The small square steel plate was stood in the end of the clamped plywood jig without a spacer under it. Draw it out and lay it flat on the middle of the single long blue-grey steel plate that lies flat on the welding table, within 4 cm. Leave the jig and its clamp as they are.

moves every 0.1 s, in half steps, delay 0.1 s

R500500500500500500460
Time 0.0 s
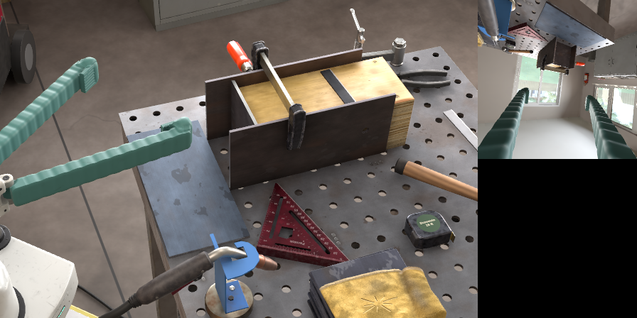C546 R461705482567507574426501567190e345662519

R502502503497500499460
R505504507493498500460
R513510515486494500500
R520516525476492500460
R526520533468490500460
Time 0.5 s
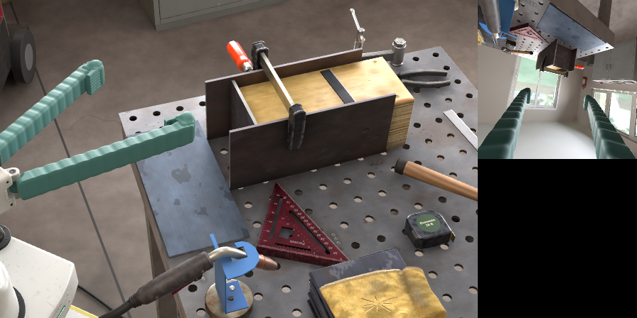C546 R463706484565513575424505565176e344662519

R526520538464488498460
R529520538464488498460
R529520541463488499460
R530520543462490497460
R531518542462490497460
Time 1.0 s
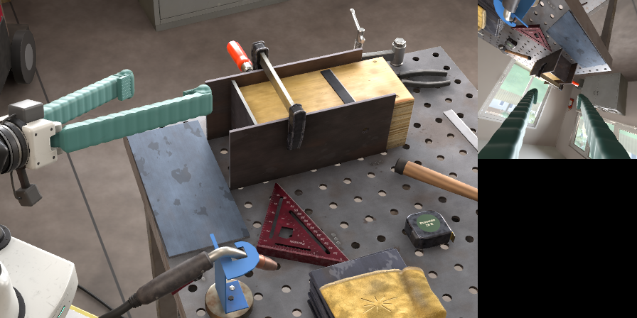C546 R469711493556534575417523551135e340662521

R529518541464490498460
R529518538466490497460
R526518538468490496460
R525518536469492497460
R524516532469492497460
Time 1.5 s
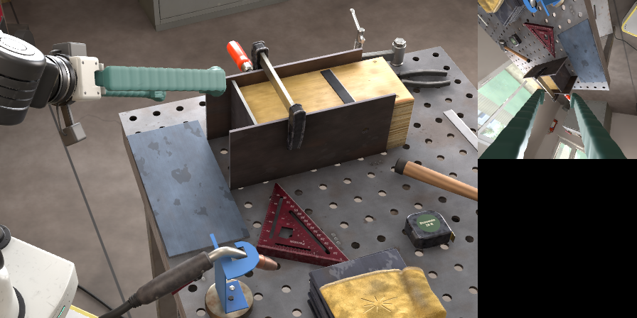C546 R478716505548559565412538529086e333663522

R523516530471492496460
R523518530472492498461
R522518528472492498500
R522518528473492497500
R521518527473490497500
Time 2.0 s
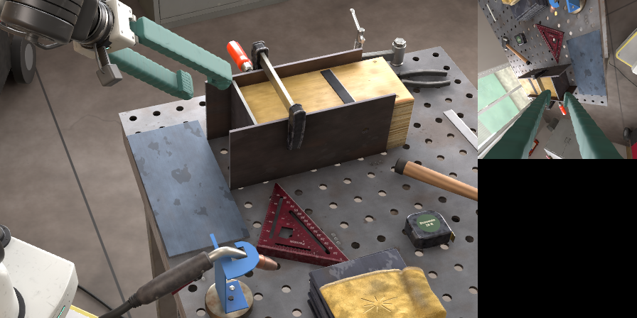C546 R484721513543575551411544510041e327663519

R520520525474490498500
R520522522476492497500
R520522522476492497500
R520524522476490497500
R522526521474490498500
